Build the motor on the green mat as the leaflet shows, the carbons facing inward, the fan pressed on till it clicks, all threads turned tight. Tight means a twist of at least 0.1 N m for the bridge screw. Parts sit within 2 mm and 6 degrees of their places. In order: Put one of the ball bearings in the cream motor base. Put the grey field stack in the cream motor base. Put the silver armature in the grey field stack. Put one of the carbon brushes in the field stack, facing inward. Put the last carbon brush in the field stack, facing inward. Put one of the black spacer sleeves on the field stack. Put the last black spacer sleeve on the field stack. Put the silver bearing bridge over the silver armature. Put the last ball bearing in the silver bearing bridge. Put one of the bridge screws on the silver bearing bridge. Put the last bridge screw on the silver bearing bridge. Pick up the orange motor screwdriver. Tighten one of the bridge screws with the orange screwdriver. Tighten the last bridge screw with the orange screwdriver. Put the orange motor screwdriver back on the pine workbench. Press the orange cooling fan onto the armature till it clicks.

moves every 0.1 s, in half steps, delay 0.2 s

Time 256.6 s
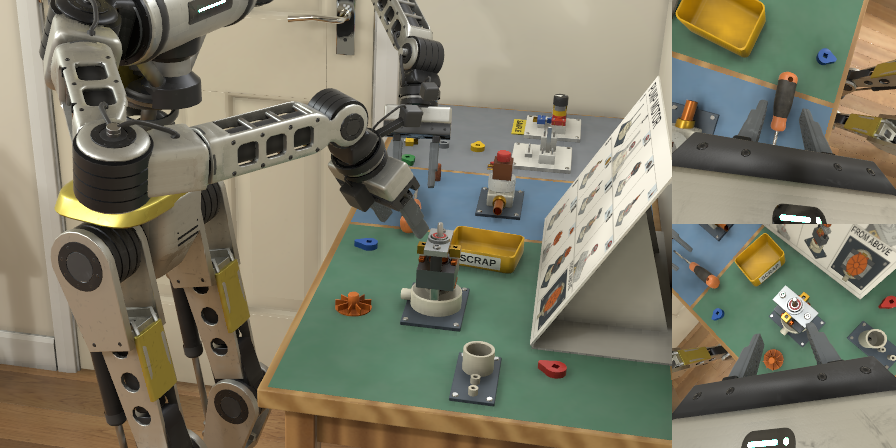C525 R524657588545582536563499422060e443611525 L539674666495587451401500511046e517596754

R462562508502514501500
R483554502500508500500
R494536501500504500500
R500520500
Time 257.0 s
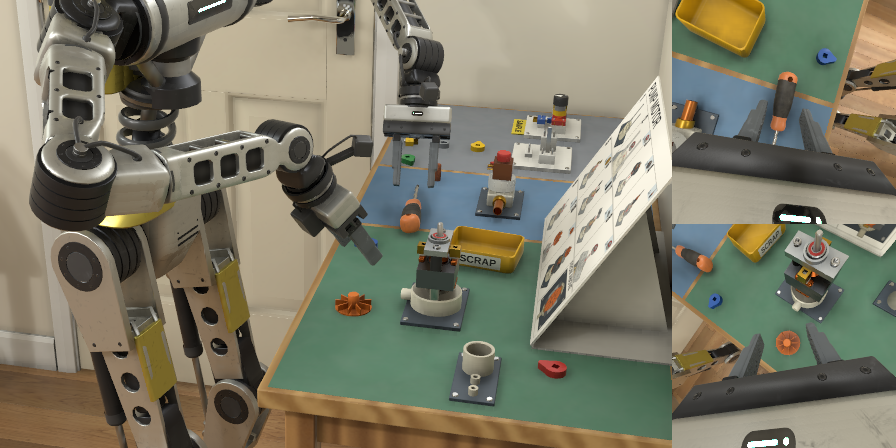C525 R516668590548582532556500417060e435616525 L539674667495587451401500511046e517596754

R502510501
R500504500
hold
hold
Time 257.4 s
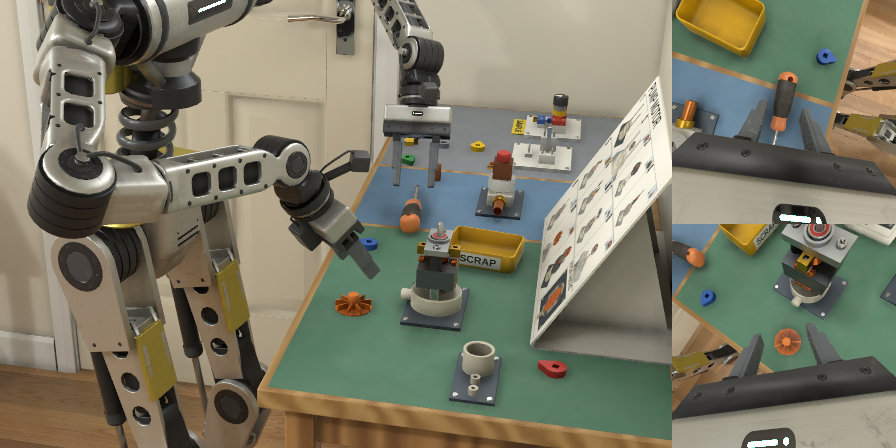C525 R516671590548582532555500417060e435618526 L539674667495587451401500511046e517596754

hold
R499512502500500500468
R497526503
R499538502e502510504
R500544500
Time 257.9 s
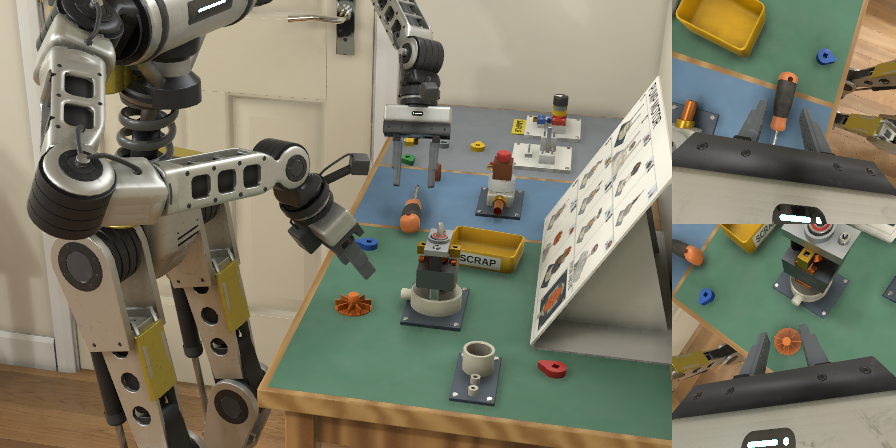C525 R516675590548582532555500417028e435619526 L539674667495587451401500511046e517596754

R500540500
R499530502
R500518500
hold
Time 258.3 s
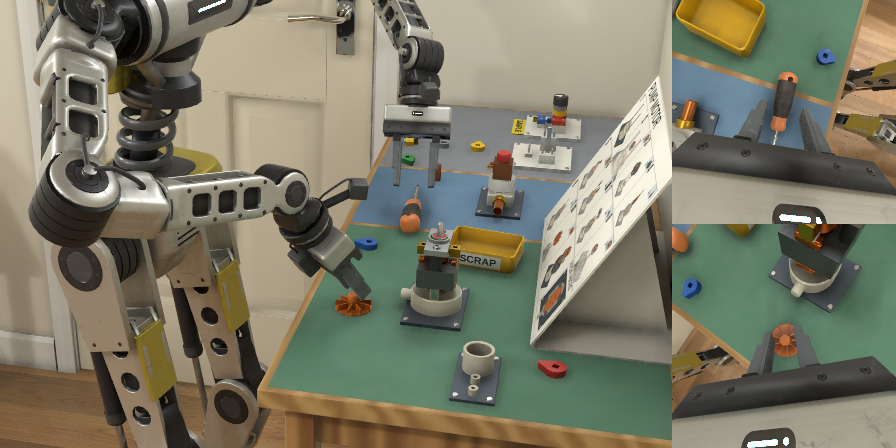C525 R516683590548582532555500417028e435622527 L539674667495587451401500511046e517596754

R500502500
hold
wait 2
R500500500500500500472
hold
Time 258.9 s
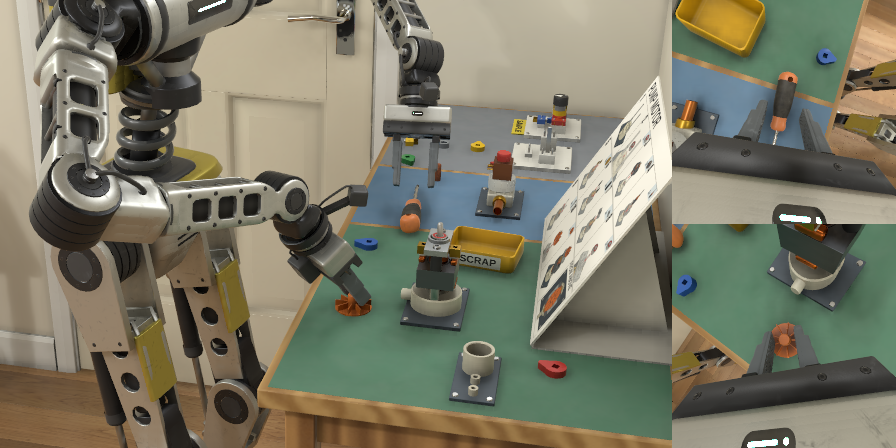C525 R516684590548582532555500417028e435622528 L539674667495587451401500511046e517596754

hold
hold
R500492500
R500476500
R501454498500502500500
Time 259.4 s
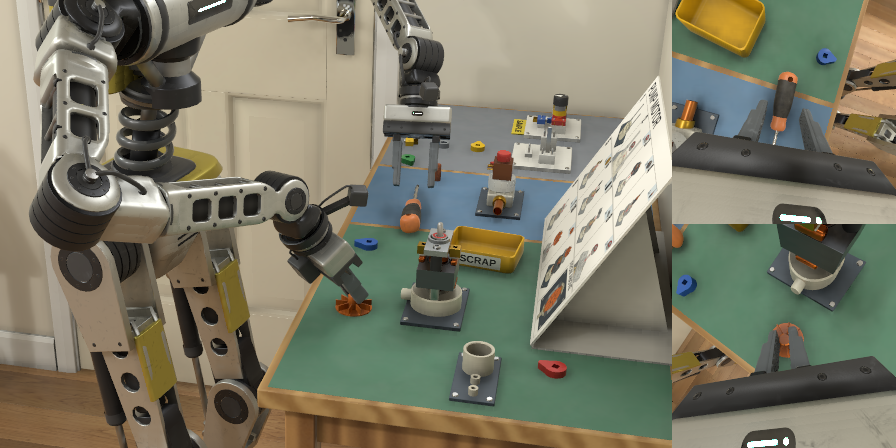C525 R516683590548582532555500417014e435622528 L539674667495587451401500511046e517596754

R504430498500506500500
R513412500500510500500
R522404502500512500500e526466493
R534404502500514500500e541466497
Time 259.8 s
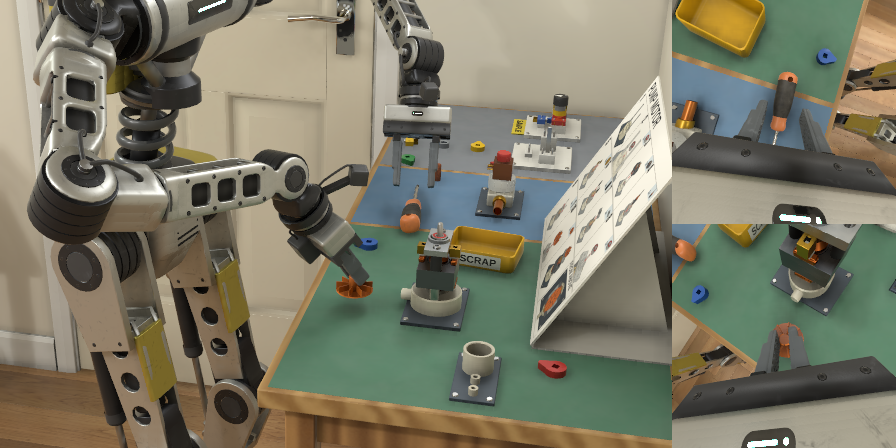C525 R517668590549582530552500414014e436617526 L539674666495587451401500511046e517596754

R550410502500516500500e555472506
R568422501500516500500
R583438503500516500500
R586460502500514500500
